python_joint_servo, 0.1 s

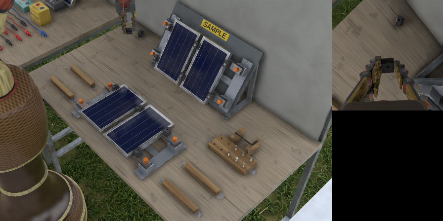R joints 0 34 23 73 7 43 -56, 751 22 156, 12 8 -99, 78 -63 5, 29. Torso joints 319. Base. Camera -306 -1465 1475, 45 52 -73, 75 -66 0
arm.servo_j([0.000, 0.595, 0.410, 1.266, 0.114, 0.742, -0.977])
arm.gripper.move(0.029)
torso.move(0.319)
base.move(0.000, 0.000, 0.000)

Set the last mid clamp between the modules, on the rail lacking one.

arm.servo_j([0.075, 0.495, 0.460, 1.382, 0.142, 0.704, -1.145])
arm.gripper.move(0.000)
